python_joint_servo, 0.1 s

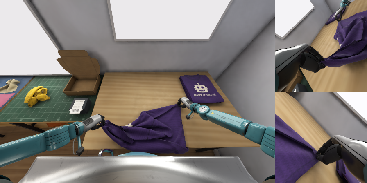R joints 34 52 -72 71 -51 -7 120, 499 -348 17, 27 8 -96, 93 25 28, 0, tips 16 42 123, 21 54 126, 5 53 125. L joints 1 71 -50 135 2 -37 52, 292 214 136, 11 -8 -99, -84 53 -14, 0, tips 11 -43 123, 21 -55 125, 5 -56 125. Torso joints 399. Base. Head 0 52. Camera 115 0 689, 62 0 -79, 0 -100 0
right.servo_j([0.593, 0.905, -1.264, 1.238, -0.894, -0.118, 2.092])
right.gripper.move(0.000)
right.move_thumb(0.016, 0.042, 0.123)
right.move_index(0.021, 0.054, 0.126)
right.move_middle(0.005, 0.053, 0.125)
left.servo_j([0.024, 1.242, -0.874, 2.363, 0.027, -0.653, 0.909])
left.gripper.move(0.000)
left.move_thumb(0.011, -0.043, 0.123)
left.move_index(0.021, -0.055, 0.125)
left.move_middle(0.005, -0.056, 0.125)
torso.move(0.399)
base.move(0.000, 0.000, 0.000)
head.move(0.000, 0.908)

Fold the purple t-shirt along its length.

right.servo_j([0.590, 0.902, -1.262, 1.234, -0.897, -0.117, 2.092])
right.move_thumb(0.016, 0.039, 0.124)
right.move_index(0.021, 0.053, 0.125)
left.servo_j([-0.093, 1.201, -0.808, 2.353, -0.132, -0.729, 1.073])
left.move_thumb(0.020, -0.078, 0.102)
left.move_index(0.019, -0.031, 0.112)
left.move_middle(0.005, -0.044, 0.118)
